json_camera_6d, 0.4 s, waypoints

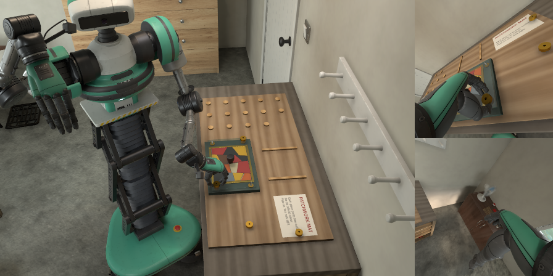R -352 -61 1040, 3 75 66, 54 54 -64, 96, tips 15 -12 123, 21 106 124, 4 106 125, -13 107 122, -28 104 102. L 37 181 1695, 7 73 68, -94 27 -20, 28, tips 15 -25 124, 24 -68 126, 7 -68 126, -10 -41 66, -21 -39 59. Base. Camera 1319, -4 -75 -66
{"right": {"position": [-0.352, -0.061, 1.040], "rotation": [0.840, -0.379, 0.388, 0.542, 0.543, -0.642], "gripper": 0.096, "thumb": [0.015, -0.012, 0.123], "index": [0.021, 0.106, 0.124], "middle": [0.004, 0.106, 0.125], "ring": [-0.013, 0.107, 0.122], "little": [-0.028, 0.104, 0.102]}, "left": {"position": [0.037, 0.181, 1.695], "rotation": [0.331, 0.621, -0.710, -0.941, 0.275, -0.198], "gripper": 0.028, "thumb": [0.015, -0.025, 0.124], "index": [0.024, -0.068, 0.126], "middle": [0.007, -0.068, 0.126], "ring": [-0.010, -0.041, 0.066], "little": [-0.021, -0.039, 0.059]}, "base": [0.000, 0.000, 0.000]}

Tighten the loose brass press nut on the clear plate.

{"right": {"position": [-0.352, -0.062, 1.041], "rotation": [0.839, -0.382, 0.387, 0.543, 0.541, -0.642], "gripper": 0.096, "thumb": [0.015, -0.012, 0.123], "index": [0.021, 0.106, 0.124], "middle": [0.004, 0.106, 0.125], "ring": [-0.013, 0.107, 0.122], "little": [-0.028, 0.104, 0.102]}, "left": {"position": [0.036, 0.181, 1.696], "rotation": [0.304, 0.629, -0.715, -0.950, 0.257, -0.178], "gripper": 0.022, "thumb": [0.015, -0.026, 0.124], "index": [0.024, -0.062, 0.126], "middle": [0.007, -0.062, 0.126], "ring": [-0.010, -0.041, 0.066], "little": [-0.021, -0.039, 0.060]}, "base": [0.000, 0.000, 0.000]}
